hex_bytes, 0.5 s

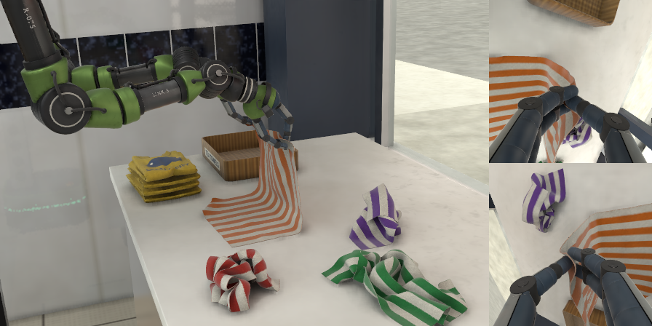R 72 410 1448, 44 89 15, -86 46 -21, 0, tips 0 -5 146, 12 5 148, -12 4 147. L -10 410 1696, 44 89 14, 82 -46 35, 0, tips 0 2 144, 12 1 146, -12 -3 148. Base. Camera 644, -2 30 95, 100 5 0

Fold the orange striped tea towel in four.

81E9544E486C80E7F4FFF8008008008008008008008008008196A14D779A806804FFF800800800800800800800800800800800800
